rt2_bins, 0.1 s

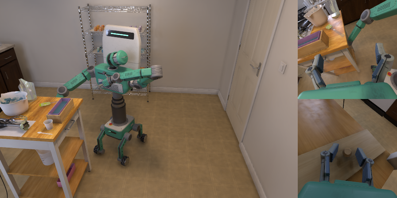R 725 -390 31, 77 -32 -55, -39 -92 0, 46. L 351 44 552, 35 -85 -41, -94 -32 -12, 116. Base. Camera 1584 1208 1372, -77 -40 -50, -46 89 0

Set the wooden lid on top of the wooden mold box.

0 128 128 127 128 128 128 241 128 128 128 128 128 128 0 128 128 128
